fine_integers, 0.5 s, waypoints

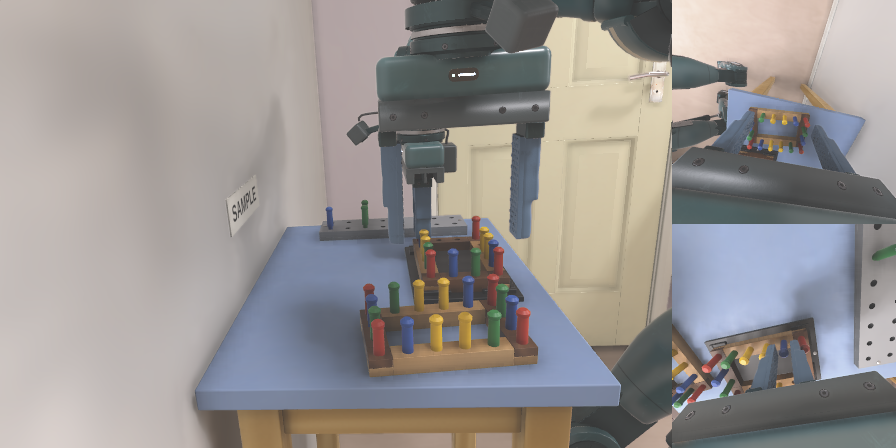R 399 -132 793, 0 0 -100, 0 -100 0, 19. L 399 168 890, 0 1 -100, 100 0 0, 80. Base. Camera 456 524 1001, 9 -95 -29, -99 -7 -7
39854,-13199,79345,31407,58,14,1880,39869,16805,89004,-22181,-22181,-42,8017,0,0,0

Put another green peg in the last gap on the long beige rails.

39811,-13204,80507,31408,57,-5,1610,39895,16804,89069,-22169,-22175,-30,8018,-3,-1,0
